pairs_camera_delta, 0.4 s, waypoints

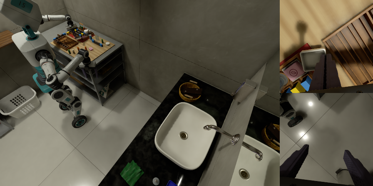R -435 -150 1318, -2 59 80, 100 0 2, 87. L -840 -729 1901, -1 60 80, -89 36 -27, 2. Base. Camera 2007, 1 -60 -80

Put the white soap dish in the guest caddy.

R: position x=+0 y=+0 z=+0 rotation rx=+0.0 ry=+0.0 rz=+0.0 | L: position x=-154 y=-30 z=+21 rotation rx=+0.0 ry=-12.0 rz=-15.9 grip=+2 | base forward=+0 left=+0 turn_left=+0.0
